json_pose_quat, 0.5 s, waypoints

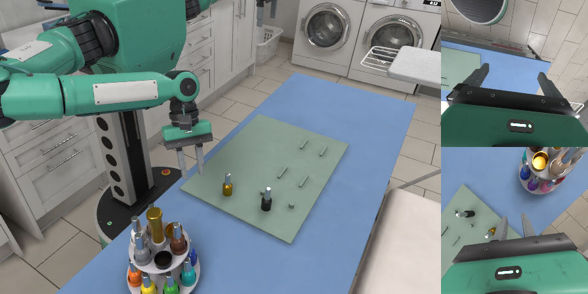R 507 -330 167, 29 -24 -93, -64 -77 0, 30. L 338 422 310, 1 0 -100, 0 100 0, 110. Base. Camera 881 -823 721, -41 68 -61, 85 52 1
{"right": {"position": [0.507, -0.330, 0.167], "rotation": [0.066, 0.923, -0.333, 0.181], "gripper": 0.030}, "left": {"position": [0.338, 0.422, 0.310], "rotation": [0.003, 0.000, 1.000, 0.002], "gripper": 0.110}, "base": [0.000, 0.000, 0.000]}

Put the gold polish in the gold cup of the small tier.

{"right": {"position": [0.537, -0.210, 0.115], "rotation": [0.066, 0.921, -0.338, 0.182]}, "left": {"position": [0.338, 0.422, 0.309], "rotation": [0.004, 0.000, 1.000, 0.001]}}
